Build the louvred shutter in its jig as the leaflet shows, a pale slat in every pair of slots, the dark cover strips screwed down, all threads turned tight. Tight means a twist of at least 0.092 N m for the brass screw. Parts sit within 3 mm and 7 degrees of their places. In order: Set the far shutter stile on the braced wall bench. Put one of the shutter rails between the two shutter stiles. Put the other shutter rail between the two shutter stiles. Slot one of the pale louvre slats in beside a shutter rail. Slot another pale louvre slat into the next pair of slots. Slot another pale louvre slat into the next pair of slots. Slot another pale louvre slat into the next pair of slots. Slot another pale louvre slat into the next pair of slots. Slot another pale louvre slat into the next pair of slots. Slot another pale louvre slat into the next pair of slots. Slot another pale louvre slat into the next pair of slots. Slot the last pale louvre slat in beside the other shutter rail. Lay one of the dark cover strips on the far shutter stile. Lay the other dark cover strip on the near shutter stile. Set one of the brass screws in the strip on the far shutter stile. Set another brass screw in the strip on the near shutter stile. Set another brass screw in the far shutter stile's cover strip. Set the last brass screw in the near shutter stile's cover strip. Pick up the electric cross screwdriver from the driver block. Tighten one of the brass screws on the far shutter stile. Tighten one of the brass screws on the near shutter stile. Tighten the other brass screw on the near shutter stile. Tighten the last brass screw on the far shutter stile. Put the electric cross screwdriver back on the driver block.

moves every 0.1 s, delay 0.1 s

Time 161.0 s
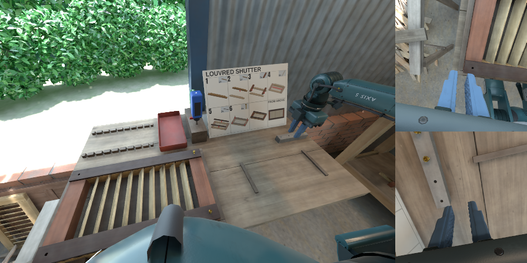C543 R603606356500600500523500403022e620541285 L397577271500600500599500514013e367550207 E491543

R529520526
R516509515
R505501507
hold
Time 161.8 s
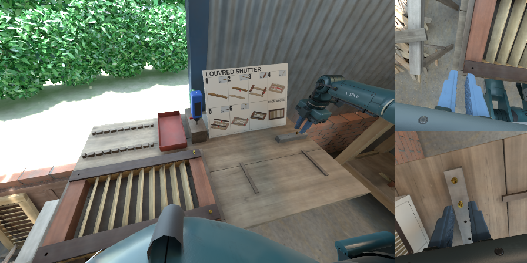C543 R617613368501600500523500403022e613544294 L397577271500600500599500514013e367550207 E491543

R500519501500500500478
R500516501
hold
R500500500
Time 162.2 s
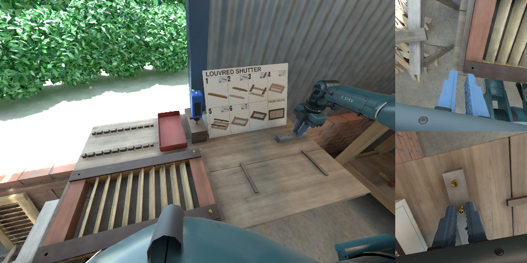C543 R617618368501600500523500403011e612546295 L397577271500600500599500514013e367550207 E491543

hold
hold
R500499500
R500497500
R500494500
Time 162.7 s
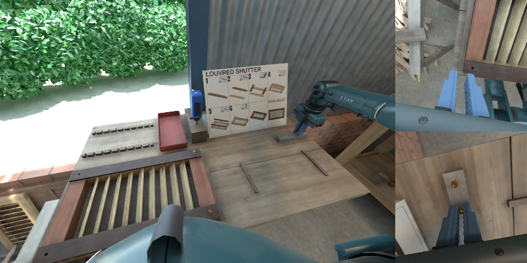C543 R617618368501600500523500403008e612546295 L397577271500600500599500514013e367550207 E491543

R500488500
R498479499
R490465496
R479456491500501500500
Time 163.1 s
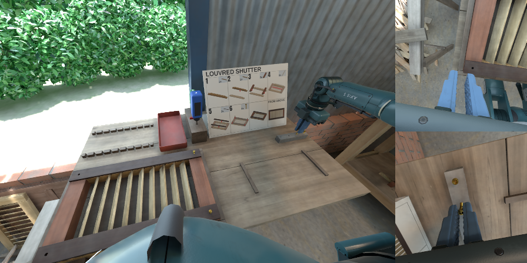C543 R617613368501600500523500403008e613544294 L397577271500600500599500514013e367550207 E491543

R463467485500502500500
R450486479499503500500e508491489
R442498476499503500500e505495494
R438499475499504501500e501495498
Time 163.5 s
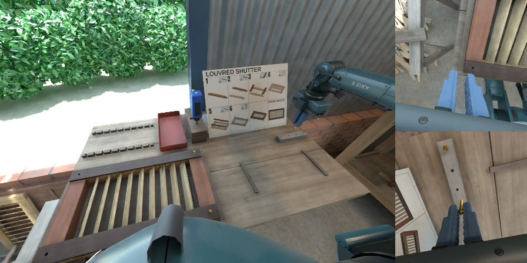C543 R602600362502600501520500402008e617539289 L397577271500600500599500514013e367550208 E491543

R436499474499504501500e497498504
R436499474499504501500e493499509
R436499474499504501500e490498512
R436500474499504501500
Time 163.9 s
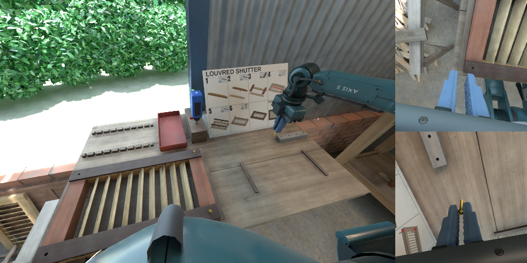C543 R577599352501600500515500401008e617538290 L397577271500600500599500514013e367550207 E491543

R436500474499503500500
R436498475500503500500
R437499474500504501500
R438499474500504501500
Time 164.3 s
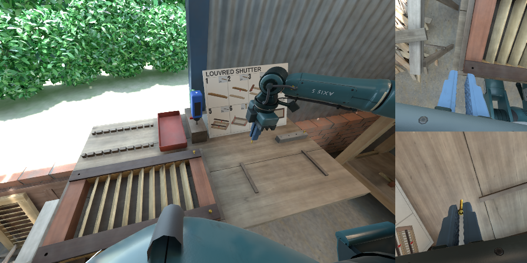C543 R550599342502600500510500401008e609537298 L397577271500600500599500514013e367550207 E491543

R442499476499503501500e467494524
R449499479499503501500e468493521
R466499486e477499514
R482499492e488500507
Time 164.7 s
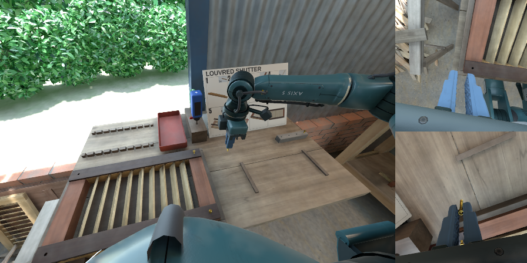C543 R526598332501600499505499400008e596535308 L397577271500600500599500514013e367550208 E491543

R493500497e494500503
hold
hold
hold
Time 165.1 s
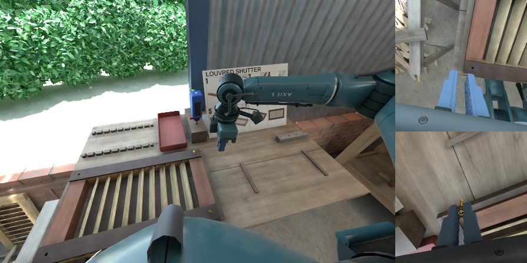C543 R521598330500600499504499400008e592535310 L397577271500600500599500514013e367550207 E491543

B500500501
B500500507
B499501519
B499502533
B499503547
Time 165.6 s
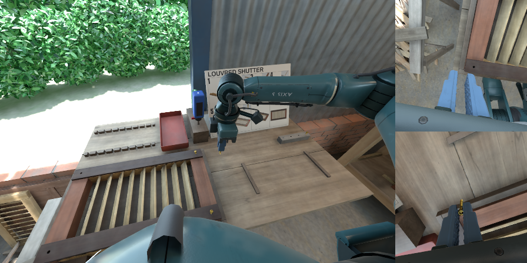C543 R521598330500600499504499400008e592535310 L397577271500600500599500514013e367550207 E491543

B499504558
B498505567
B497505574
B497505578
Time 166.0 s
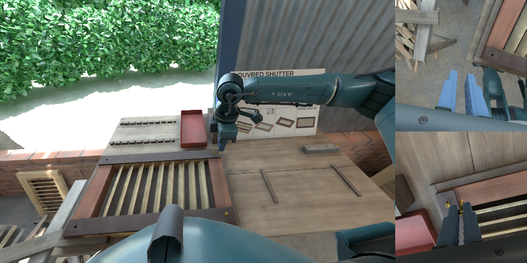C543 R521598330500600499504499400008e592535310 L397577271500600500599500514013e367550207 E491543

B498504579
B498504576
B498504571
B498504564
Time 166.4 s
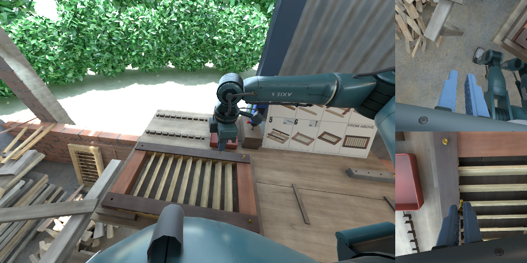C543 R521598330500600499504499400008e592535310 L397577271501600500599499514013e368550207 E491543

B498504555
B499503543
B499502530
B500501516
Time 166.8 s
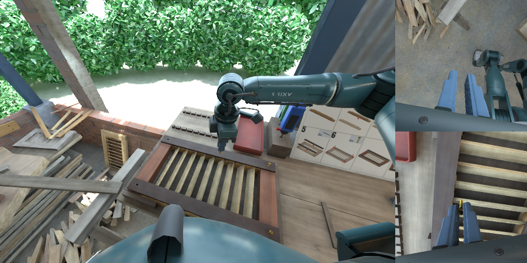C543 R521598330501600499504499400008e592535310 L397577271501600500599499514013e368550207 E491543

hold
hold
hold
hold
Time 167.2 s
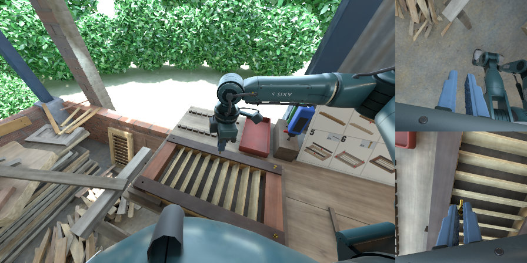C543 R521598330500600499504499400008e592535310 L397577271501600500599500514013e367550207 E491543

hold
R496500502
R490500506
R476501515
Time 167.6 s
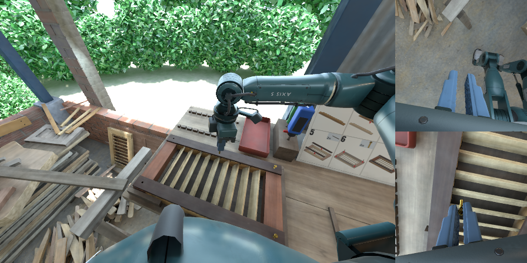C543 R520598331500600499504499400008e592535310 L397577271500600500599500514013e367550207 E491543

R462502523
R451503530
R445503534
R443502535
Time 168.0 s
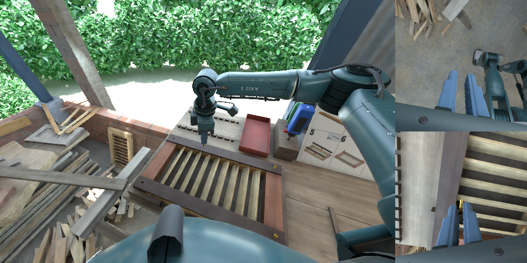C543 R504599341501600499504499400008e577536316 L397577271500600500599500514013e367550207 E491543

R443504534
R447513532
R454522528
R469518520
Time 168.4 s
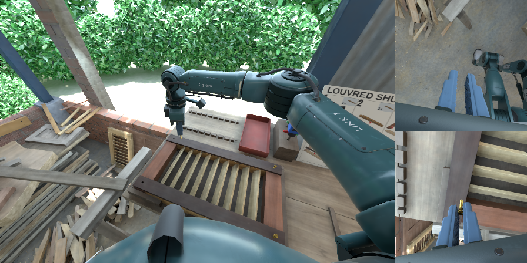C543 R482603355501600499504498400008e549540319 L397577271500600500599500514013e367550207 E491543

R483508511
R494501505
hold
hold
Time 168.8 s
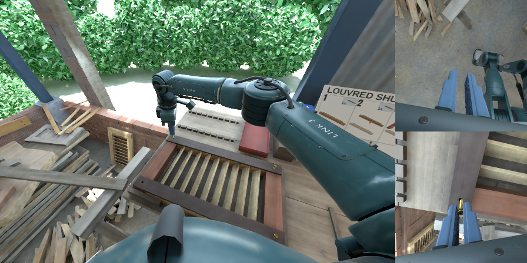C543 R476606359501600500504500400008e536543317 L397577271500600500599500514013e367550207 E491543

hold
R500501500
R499502500502500501500
R499503500
R500504501502500501500
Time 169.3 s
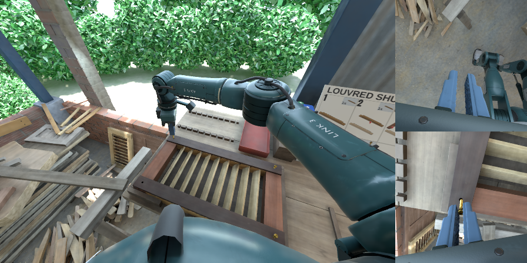C543 R475607359500600501505502400008e537544317 L397577271501600500599500514013e367550207 E491543

R500505501
R500505500
R500505499
R500505499
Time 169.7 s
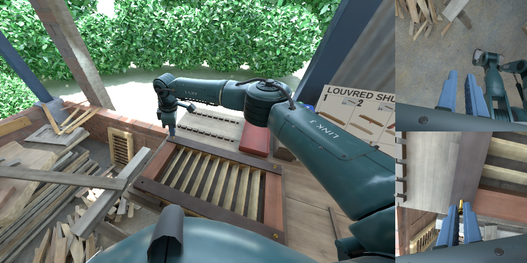C543 R476609360499600503504503400008e538544317 L397577271500600500599500514013e367550207 E491543

R500505500
R500505501
R500506500
R500506500
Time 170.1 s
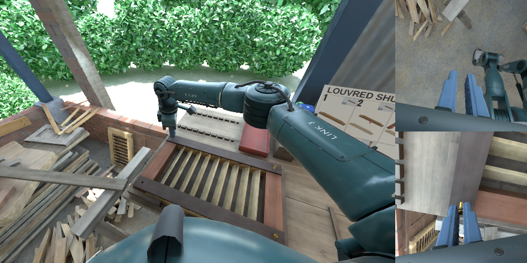C543 R476611360499600503505503400008e537545317 L397577271500600500599500514013e367550207 E491543

R500506500
R500506500
R500505500
hold
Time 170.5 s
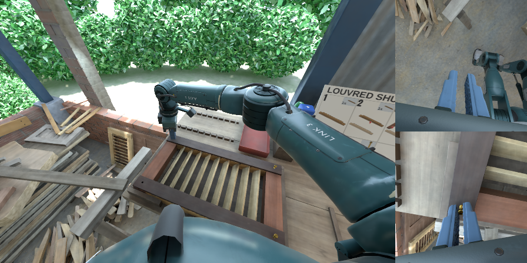C543 R476613360499600502505502400008e537547317 L397577271500600500599500514013e367550207 E491543

hold
R500500501500500500510
hold
hold
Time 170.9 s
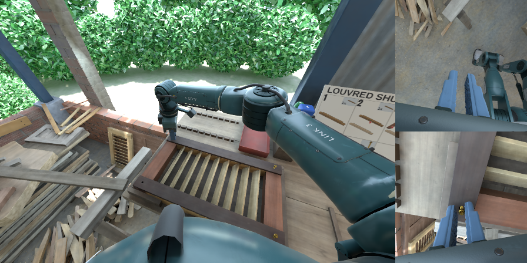C543 R476614360499600503505503400018e537547317 L397577271500600500599500514013e367550207 E491543

hold
R500498499
R500490499
R501481500
R507477497
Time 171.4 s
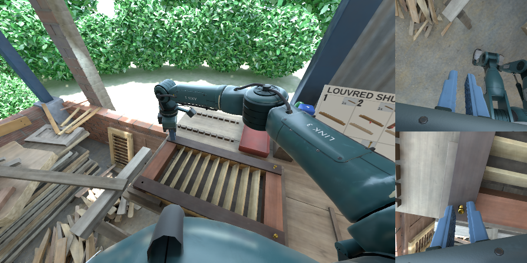C543 R476612359499600503505503400018e537546317 L397577271500600500599500514013e367550207 E491543

R517478493
R534485486
R549494479500500500504
R559500474
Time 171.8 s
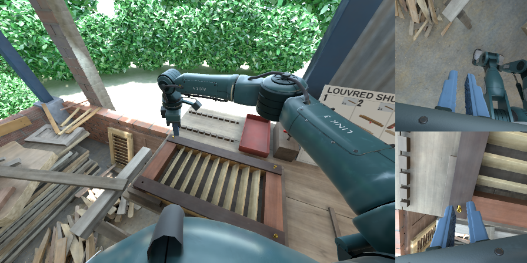C543 R483604356499600503505503400018e548541319 L397577271501600500599499514013e368550207 E491543

R563501473
R564501472e567494487
R564502472e564493481
R564502472
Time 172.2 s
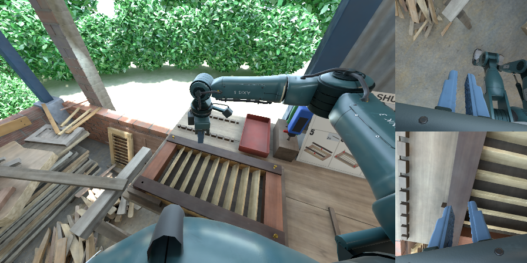C543 R507604345499600503505503400022e577539316 L397577271501600500599499514013e367550207 E491543

R565502472
R565501472
R565501472499499499500
R565501471
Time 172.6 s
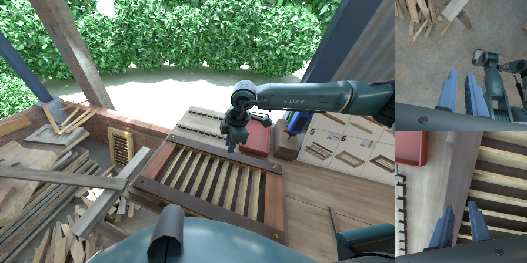C543 R534604333498600503504503400022e603538303 L397577271501600500599499514013e367550207 E491543

R565502471498500499500
R566502472
R567501472
R569501472
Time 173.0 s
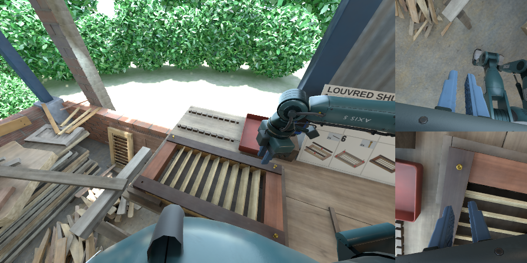C543 R560604321499600501505501400022e623540280 L397577271501600500599499514013e367550208 E491543

R570501474
R569501476
R569501478
R568501479499500499500e500506443
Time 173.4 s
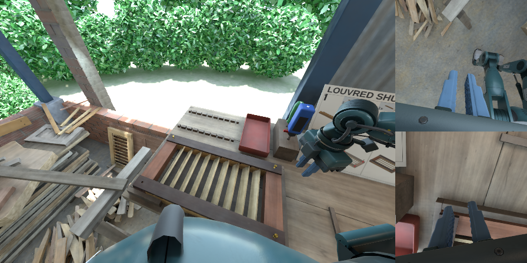C543 R588604310498600501505501400022e633542249 L397577271501600500599499514013e367550208 E491543

R567501479e496508452
R566501480e495505458
R567501479e493504465
R567501479e494502474
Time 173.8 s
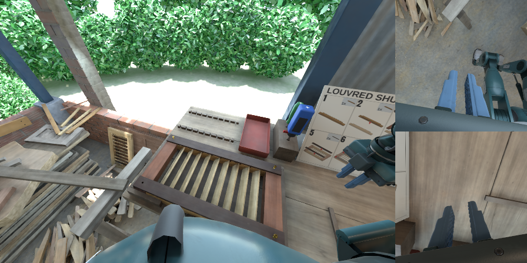C543 R615605301498600501505501400022e632545228 L397577271501600500599500514013e367550207 E491543

R567500480500500499500e495500481
R567501480e496503486
R566500480e498502494
R566501480e500499500
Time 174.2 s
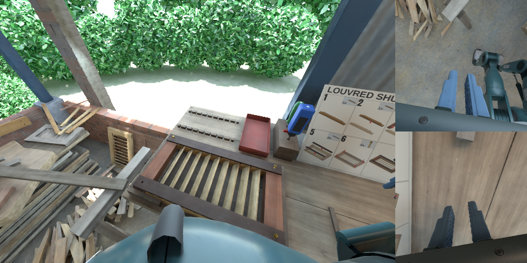C543 R647605291499600500505500400022e630546218 L397577271501600500599500514013e367550207 E491543

R566501480e502499506
R566501481500499498500e504500513
R565504481e506501520
R561514483
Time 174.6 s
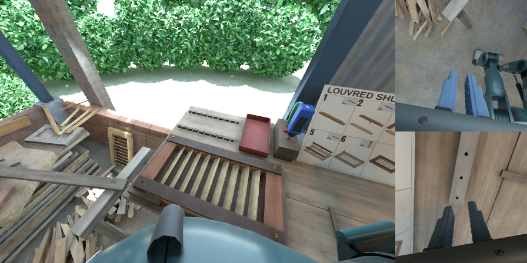C543 R671606282499600500505500400022e630546220 L397577271501600500599500514013e367550207 E491543

R554524485
R538518491
R522507496
hold
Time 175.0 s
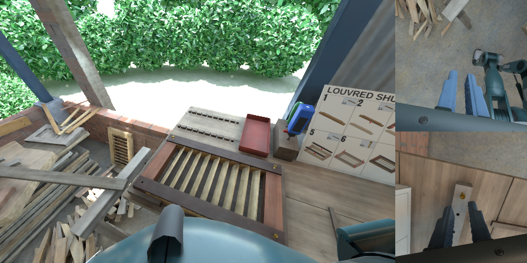C543 R692613275500600500506500400022e632546232 L397577271500600500599500514013e367550207 E491543

hold
hold
R501500501
hold
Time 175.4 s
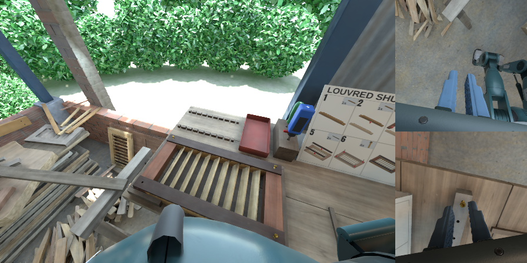C543 R694613275501600500506500400022e633546233 L397577271500600500599500514013e367550207 E491543

hold
R500505500
R500510499500500501500
R500512498
